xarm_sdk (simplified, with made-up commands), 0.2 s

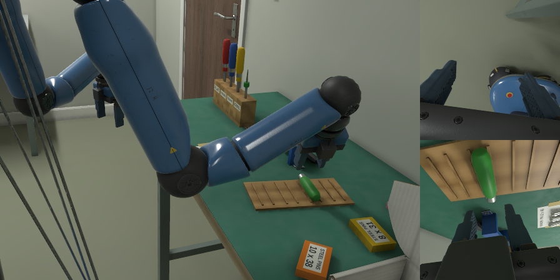R 521 -355 897, 33 34 -88, -80 60 -7, 44. L 469 375 776, 4 0 -100, 2 -100 0, 94. Base. Camera -262 -765 1347, 66 61 -43, 70 -72 5
right.set_servo_cartesian([520.9, -355.0, 896.7, -175.6, 28.2, -124.8])
right.set_gripper_position(394)
left.set_servo_cartesian([469.2, 375.5, 776.2, -180.0, -2.4, 1.3])
left.set_gripper_position(850)
base.move(0.0, 0.0, 0.0)

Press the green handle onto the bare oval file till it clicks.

right.set_servo_cartesian([518.5, -361.2, 892.1, -176.3, 28.1, -125.8])
left.set_servo_cartesian([469.0, 376.0, 776.0, -180.0, -2.4, 1.3])
base.move(0.0, -0.1, 0.0)
